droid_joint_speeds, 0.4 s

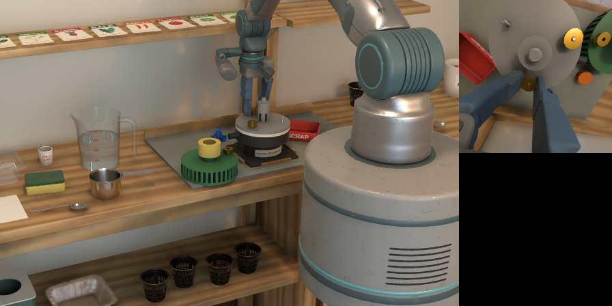R joints -13 63 72 0 44 0, 693 156 116, 1 1 -100, -23 97 0, 23. Torso joints 326. Base. Camera -1252 515 867, 90 -14 -41, -15 -99 2

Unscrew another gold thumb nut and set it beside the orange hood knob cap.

[0.02, -0.05, 0.11, 0.00, -0.06, -2.16, 0.80, 0.000, 0.000, 0.000, 0.000]
